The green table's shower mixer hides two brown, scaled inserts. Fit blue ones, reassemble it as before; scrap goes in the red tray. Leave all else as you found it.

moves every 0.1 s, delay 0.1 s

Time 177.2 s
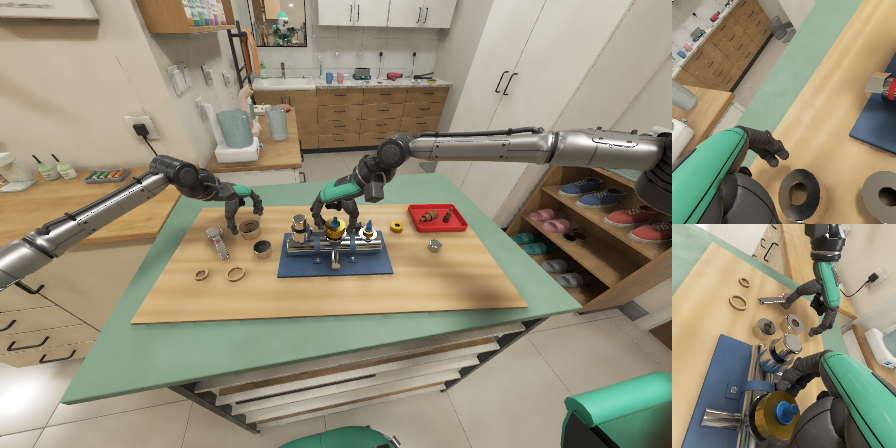C541 R500589353500600501403500524052t515513624i524580625m507580625r490540566l479539560e591522302 L439600371500600500457500410075t515498624i524409625m506409625r490460566l479461560e394556272 E489536

R500500500500448499500e470520519
R499500500500443500500
R499500500500442500500e451511521
R499501499499441499500
R500500499500441498500e439503515
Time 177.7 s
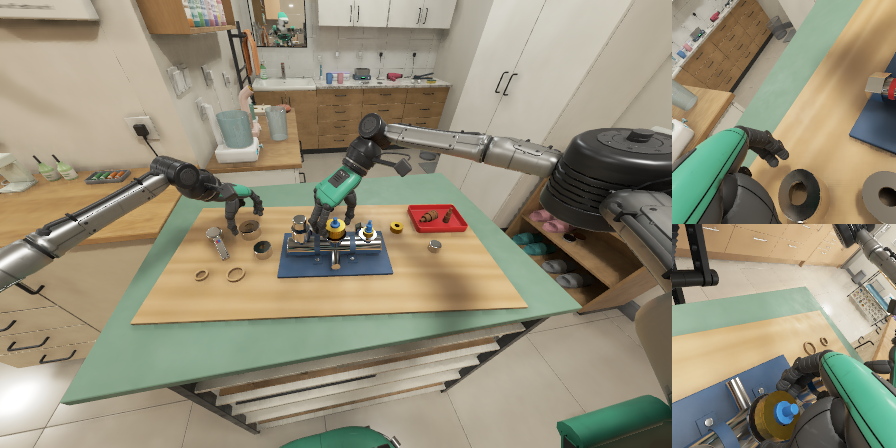C541 R500589353499600501429500430052t515513624i524580625m507580625r490541566l479539560e571532313 L439600371500600500457500410075t515498624i524409625m506409625r490460566l479461560e394556272 E489536

R500499499500442498500
R500499500501442498500
R500500499500448497500e448498501
R500499499500456497500
R501499500501472497500
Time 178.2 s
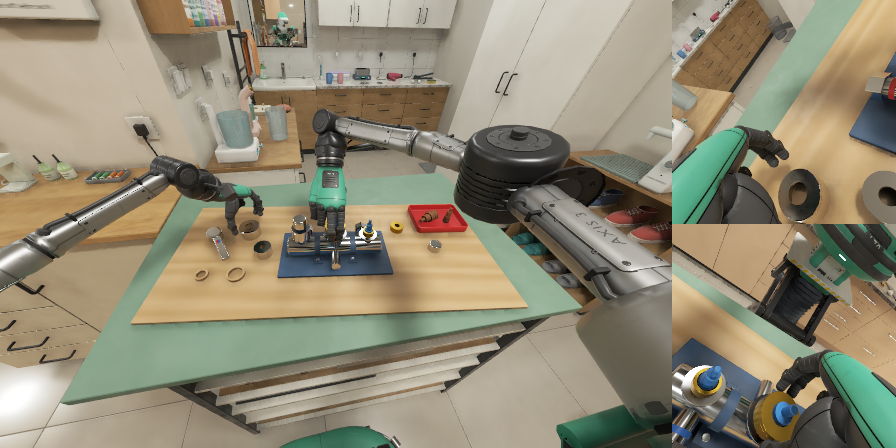C541 R500590352499600500513500401052t515513624i524580625m507580625r490541566l479539560e546532315 L439600371500600500457500410075t515498624i524409625m506409625r490460566l479461560e394556272 E489536

R501499501501487498500
hold
hold
hold
Rt500504500i500496500m500496500
R500500499500499500500t500505500i500495500m500495500
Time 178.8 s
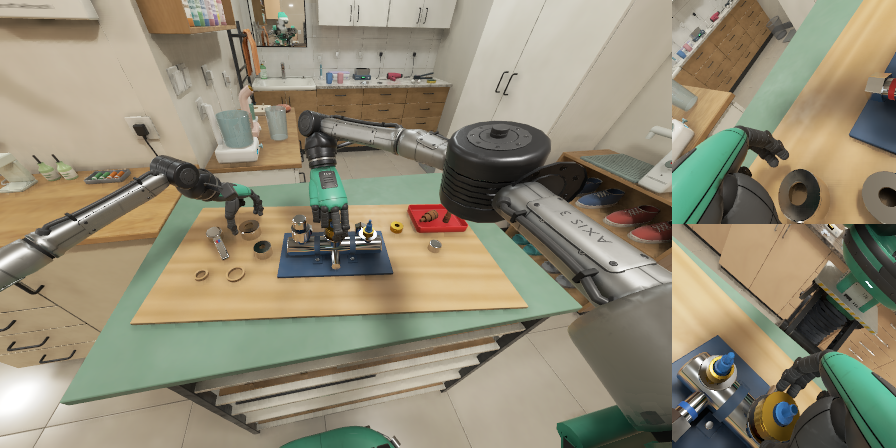C541 R500590352500600500524500403052t515513624i524580625m507580625r490541566l479539560e544532315 L439600371500600500457500410075t515498624i524409625m506409625r490460566l479461560e394556272 E489536

Rt500505500i500495500m500495500
R500500500500500500500t500499500i500495500m500495500
R500500500500502500500t500504500i500499500m500499500
R500499500500506500500t501511498i500496499m499496498r500500497l500501498
R500499500500518501500t501518497i499493499m499494498l501500497
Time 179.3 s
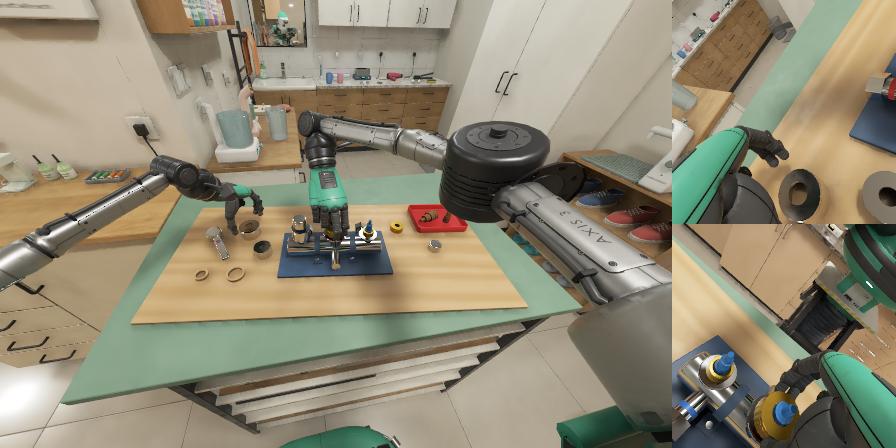C541 R500590352500600500523500403045t515515624i524575626m507575626r490541566l479539560e544532315 L439600371500600500457500410075t515498624i524409625m506409625r490460566l479461560e394556272 E489536

R500500500500531501500m500493498
R501500499500544501500t501518497i499491498m500492498r500500497l501501497e538499501
R501500499500554501500l501500498
R500499500500559501500t502518497r499500497l500500498
R500499500500560501500r499500497l500500498e563497488
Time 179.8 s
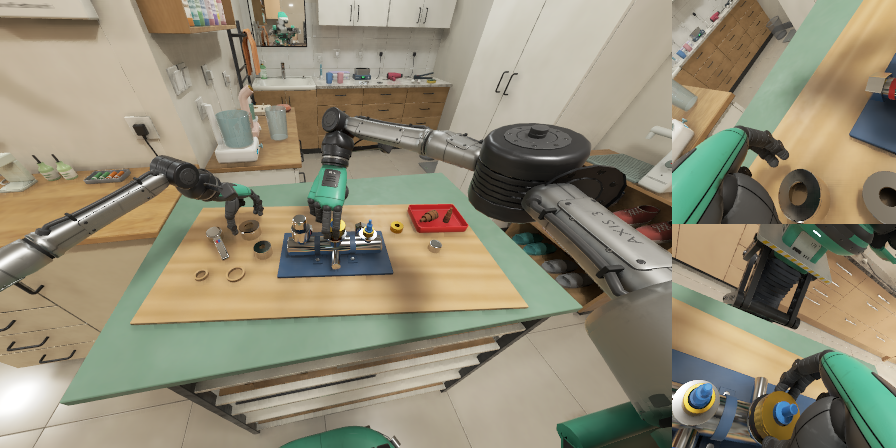C541 R500590352501600501457501410042t514517624i524574625m506574625r491540561l479540555e563533315 L439600371500600500457500410075t515498624i524409625m506409625r490460566l479461560e394556272 E489536

R500499500500560502500
R501499500501560502500t503518497i499491499r500501497l500501498e557489480
R501499500501559502500
R501499499501557502500e539479478
R501500499500551502500r500501498l500501498e525471482
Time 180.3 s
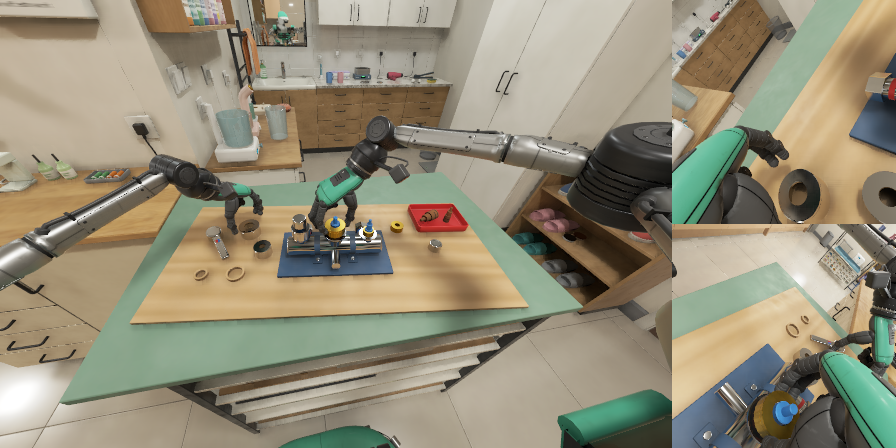C541 R500589353501600501401501489042t515518624i524575625m506574625r490541558l478541553e588527305 L439600371500600500457500410075t515498624i524409625m506409625r490460566l479461560e394556272 E489536

R500500499500545501500
R500499500501541501500
R501499499501539500500t503517497i498490498m500491498r500502499e499474493
R501500499500537500500e498490498
R500500499500537500500e500505502
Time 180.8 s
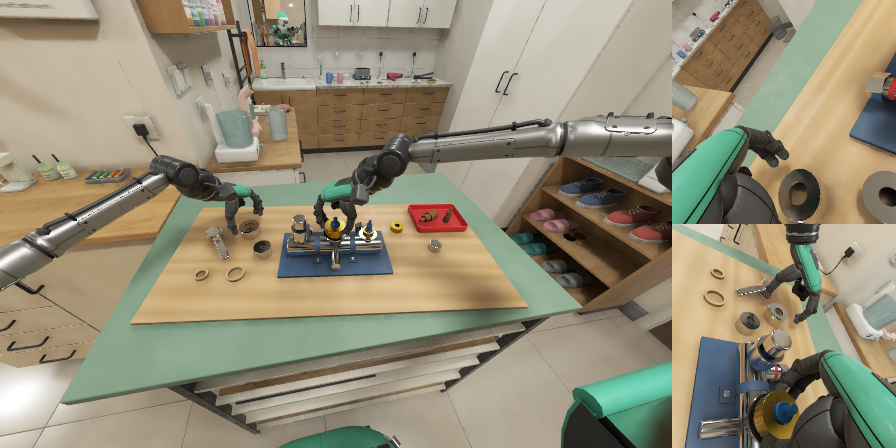C541 R500589353500600500420500560042t515518624i524575625m506575625r490543556l478541551e590515301 L439600371500600500457500410075t515498624i524409625m506409625r490460566l479461560e394556272 E489536

R500500499501544500500e495515508
R500500499501552500500
R500500499501558500500
R499499499501560500500
R499499500501560499500e450499520
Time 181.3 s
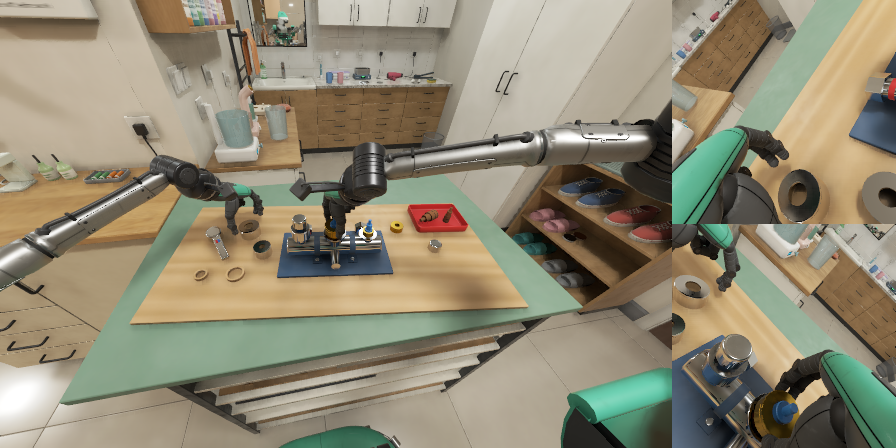C541 R500589353499600499481501598042t515518624i523575625m506575625r490543555l478541551e584518305 L439600371500600500457500410075t515498624i524409625m506409625r490460566l479461560e394556272 E489536

R500499500501560499500e444498518
R500499500501560499500e444498513
R500499500501560499500
R500499500500560499500e450505506
R500499500500560499500e450497501
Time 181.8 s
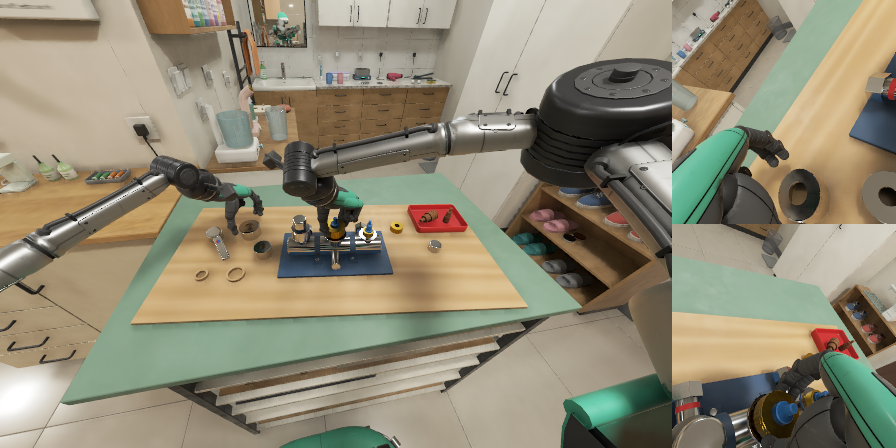C541 R500590353499600501581501559042t515518624i523575625m506574625r490543555l478541551e556520314 L439600371500600500457500410075t515498624i524409625m506409625r490460566l479461560e394556272 E489536

R500498500500553500500e458496499
R500498500501543500500
R500498500500527500500
hold
hold
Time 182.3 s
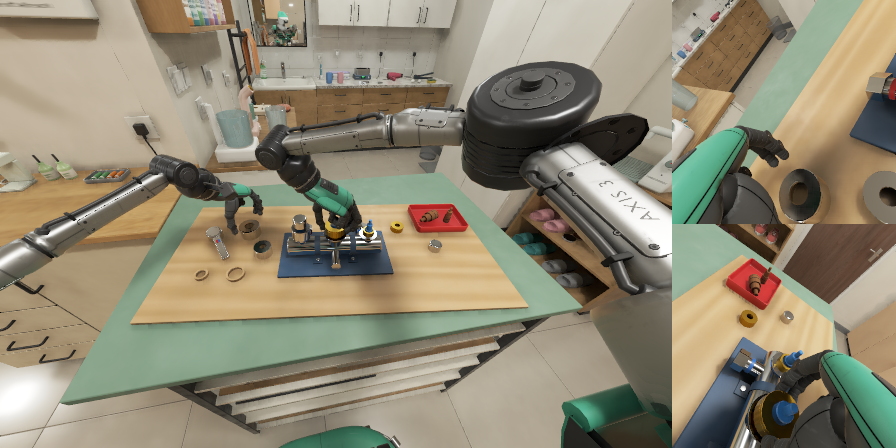C541 R500590352500600501600500493042t515518624i523575625m506574625r490543555l478541551e544520313 L439600371500600500457500410075t515498624i524409625m506409625r490460566l479461560e394556272 E489536

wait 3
R500498500
R500497500
hold
hold
Rt501511498i499493499m500494498
R500498500501499500500t500503500i500498500m500499500
R500498500501496500500t500499500i500501500m500501500
R500498500500491499500t500499500i500501500m500501500
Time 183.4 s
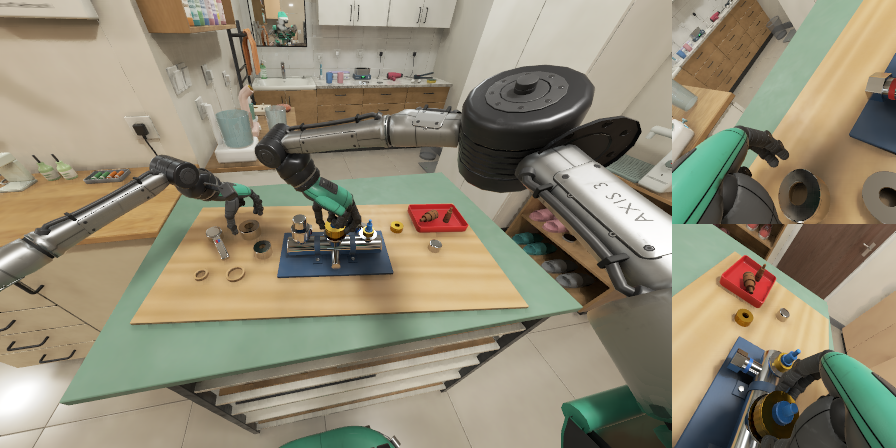C541 R500589352500600501600500492043t515517624i523576626m506575626r490543555l478541551e544520313 L439600371500600500457500410075t515498624i524409625m506409625r490460566l479461560e394556272 E489536

R500499500500477499500t500498500i500502500m500502500
R501500500499462499500t500498500i500503500m500502500e517485497
R501500500500450499500t500496500i500504500m500504500
R501500499500445499500t500497500i500502500
R501501499499443499500r500499502l500499501e542485493
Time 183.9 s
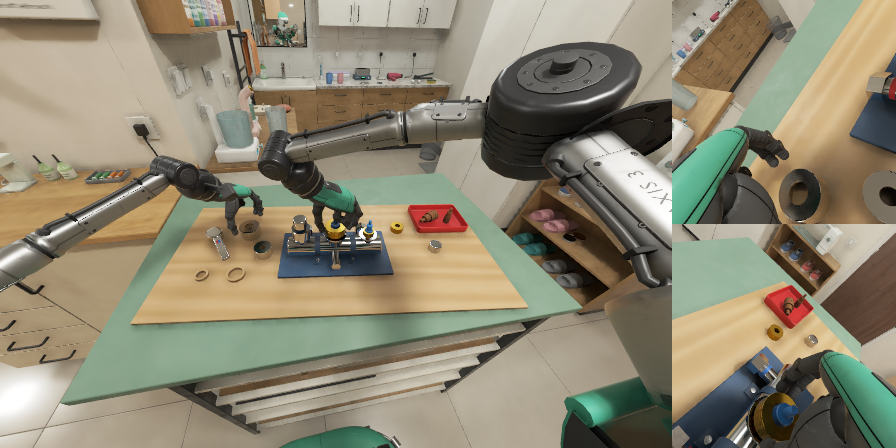C541 R500589353500600501592499538050t515514624i523579626m506578626r490543555l478541551e551515313 L439600371500600500457500410075t515498624i524409625m506409625r490460566l479461560e395556272 E489536

R501500500499442499500t500500499r500498504l500499503
R500500500500442500500t500501500r500496505l501498506e548491488
R500500499500442500500r500498506
R500500499499443500500l500499502
R501500499499443500500l500500502e546508484
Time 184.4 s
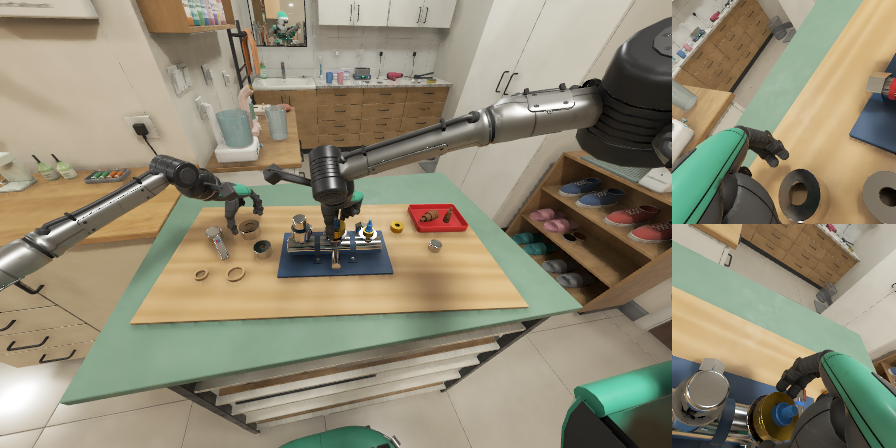C541 R500589353501600501508499600052t515513624i523580626m506580626r490540562l479539556e577511306 L439600371500600500457500410075t515498624i524409625m506409625r490460566l479461560e394556272 E489536

R501499500500447500500r500500502
R501499501500451501500r500500502
R500500501499455501500r500500502l500500502
R500500502499459501500r500500502
R500499501500461501500
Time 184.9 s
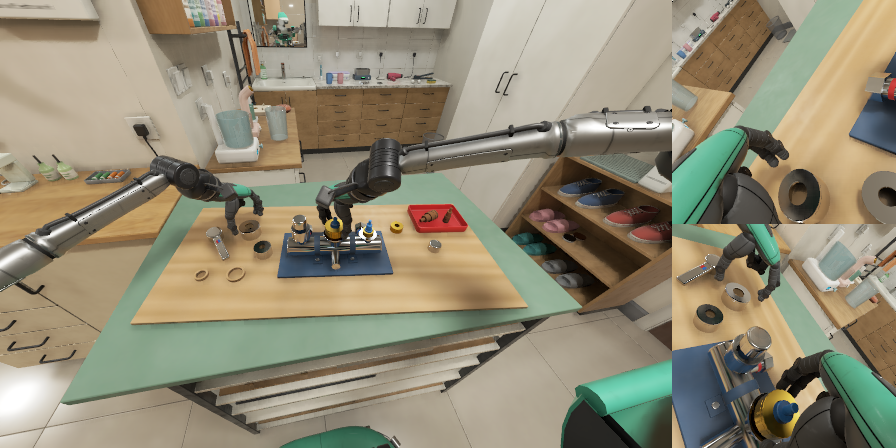C541 R500589352501600500429501570052t515513624i523580626m506580626r490540565l478539558e590516301 L439600371500600500457500410075t515498624i524409625m506409625r490460566l479461560e394556272 E489536

R500500501500461501500l501500501
R500500501500460500500
R500500500499459500500
R500500500499454500500
R500500500499448499500e471519518
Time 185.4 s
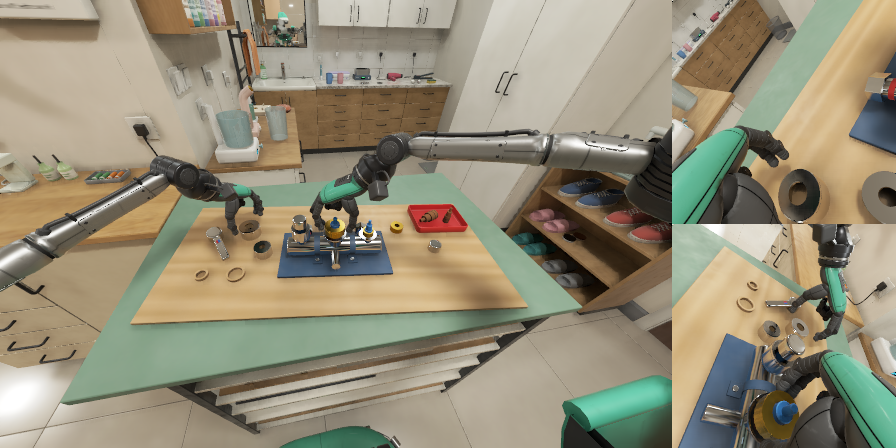C541 R500589353500600501400500509052t515513624i523580626m506580626r490540566l479539560e589528305 L439600371500600500457500410075t515498624i524409625m506409625r490460566l479461560e394556272 E489536

R499500500500443499500
R498500500500441499500e449510521
R499500499499441499500
R500499499500442499500e440502515
R500500499500442498500
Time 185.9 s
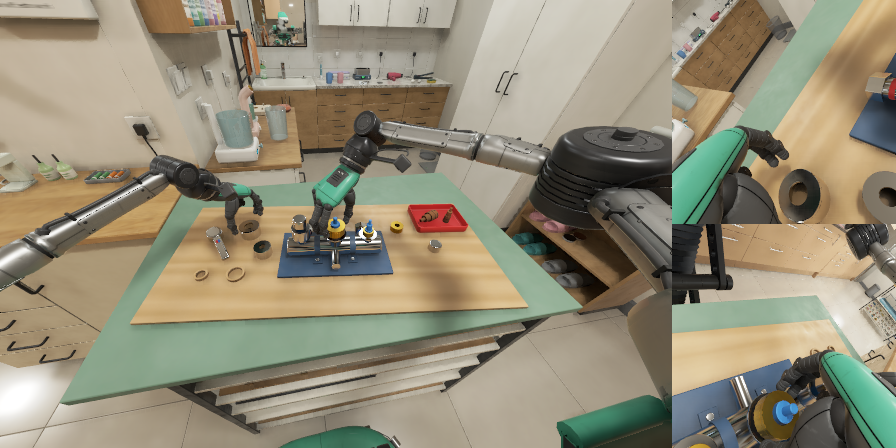C541 R500589353499600501437500423052t515513624i523580626m506580626r490540566l479539560e565533314 L439600371500600500457500410075t515498624i524409625m506409625r490460566l479461560e394556272 E489536

R500499500500442498500
R500500499500448497500
R500500499500457497500e463496498
R501500500501472498500
R501499500501487498500
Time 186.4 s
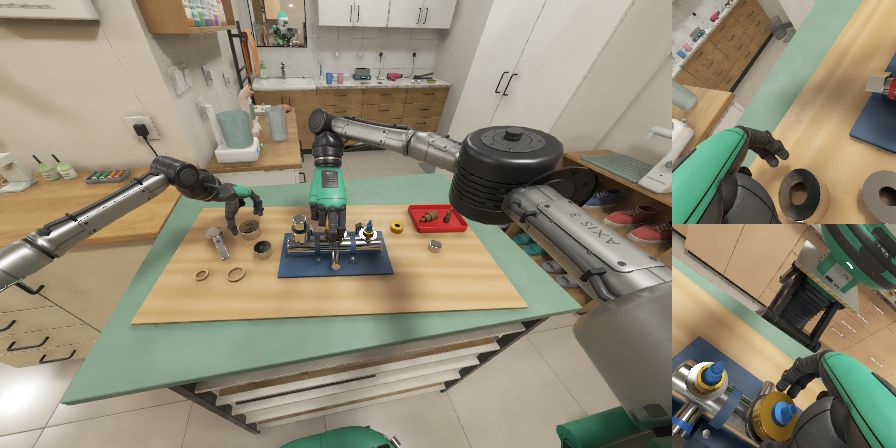C541 R500590352499600500518500402052t515513624i523580626m506580626r490540566l479539560e545532315 L439600371500600500457500410075t515498624i524409625m506409625r490460566l479461560e394556272 E489536

hold
hold
R500500501500500500500
hold
hold
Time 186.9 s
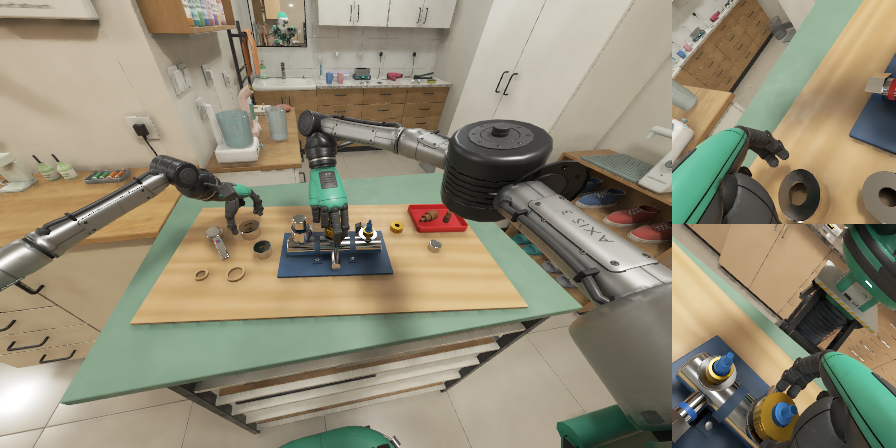C541 R500589352500600500524500403052t515513624i523580626m506580626r490540566l479539560e544532315 L439600371500600500457500410075t515498624i524409625m506409625r490460566l479461560e394556272 E489536

Rt500504500i500496500m500495500
R501499499500499500500t500505500i500495500m500494500
Rt500505500i500495500
R500500500500500500500t500499500i500495500m500494500
R500500500500502500500t500504500i500498500m500497499
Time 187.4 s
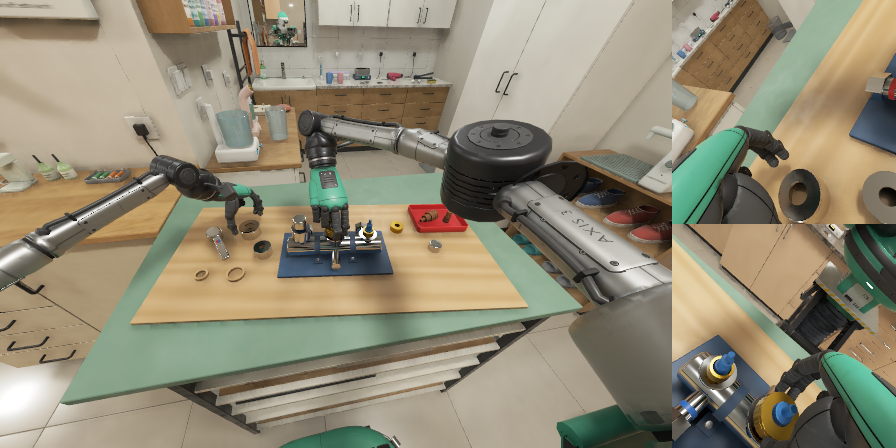C541 R500589352500600500525500403045t515516625i523575626m506575626r490540566l479539560e544532315 L439600371500600500457500410075t515498624i524409625m506409625r490460566l479461560e394556272 E489536

R500500499500506500500t501514498i500493499m500493498r500500498l500500498
R500500500500517500500t502525495i499489498m500489496r500500497
R500500500500530500500t503528493i499488497m500488496l501500497
R500500500500543501500t503528493i498487497m499486496r500500497l501500497e537500500
R500499500501551501500r500500497
